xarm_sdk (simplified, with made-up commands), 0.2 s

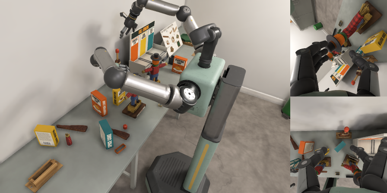R 713 -225 484, 42 3 -91, 4 -100 -2, 62, tips 0 -41 145, 23 102 129, 0 39 147, -23 102 129. L 525 67 345, -39 -63 -67, 73 23 -64, 57, tips 0 38 145, 23 -36 147, 0 -37 147, -23 -36 147. Base. Camera -85 1009 1095, 33 -70 -63, -88 -47 6
right.set_servo_cartesian([713.3, -224.8, 484.0, -178.9, -24.9, 1.7])
right.set_gripper_position(415)
right.move_thumb(0.0, -40.7, 144.8)
right.move_index(23.0, 102.3, 129.4)
right.move_middle(0.0, 38.6, 146.7)
right.move_ring(-23.0, 102.4, 129.1)
left.set_servo_cartesian([524.5, 67.4, 345.2, -136.1, 22.0, 127.0])
left.set_gripper_position(382)
left.move_thumb(0.0, 37.5, 144.9)
left.move_index(23.0, -36.3, 146.7)
left.move_middle(0.0, -36.8, 147.0)
left.move_ring(-23.0, -35.8, 146.9)
base.move(0.0, 0.0, 0.0)

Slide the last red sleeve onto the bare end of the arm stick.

right.set_servo_cartesian([713.6, -224.2, 483.6, -178.8, -24.9, 1.7])
right.set_gripper_position(419)
right.move_index(23.0, 102.2, 129.5)
right.move_middle(0.0, 38.9, 146.7)
right.move_ring(-23.0, 102.2, 129.6)
left.set_servo_cartesian([542.8, 99.2, 325.6, -122.5, 17.3, 144.9])
left.set_gripper_position(380)
left.move_index(23.0, -36.1, 146.6)
left.move_middle(0.0, -37.2, 147.0)
left.move_ring(-23.0, -36.2, 146.7)
base.move(-0.1, 0.2, 0.0)
